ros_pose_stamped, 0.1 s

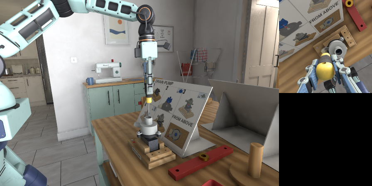R 577 -85 263, 1 0 -100, -27 -96 -1, 31. Base. Camera 287 -657 374, 39 90 -20, 91 -40 -4
pose: {position: {x: 0.5766, y: -0.0852, z: 0.2635}, orientation: {x: -0.990, y: 0.138, z: -0.003, w: 0.003}}
gripper: {position: 0.0312}
base: {forward: 0.0000, left: 0.0000, turn_left: 0.000}

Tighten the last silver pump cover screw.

pose: {position: {x: 0.5765, y: -0.0840, z: 0.2680}, orientation: {x: -0.997, y: 0.079, z: -0.002, w: 0.003}}
gripper: {position: 0.0223}
base: {forward: 0.0000, left: 0.0001, turn_left: 0.000}
